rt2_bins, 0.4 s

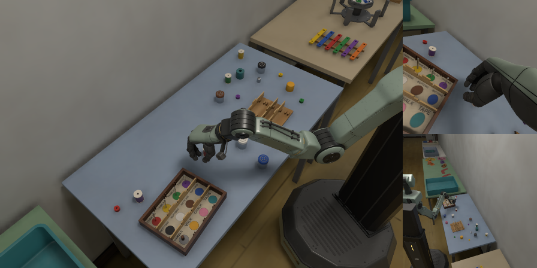R 670 -246 116, 6 -1 -100, 53 -85 4, 13, tips 19 40 148, 31 72 150, 8 72 149, -13 49 79. Base. Camera 916 355 1025, -25 -59 -77, -90 43 -4

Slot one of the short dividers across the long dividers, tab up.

0 66 91 122 129 130 125 227 128 128 128 128 128 128 128 128 128 128 128 128 128 128 128
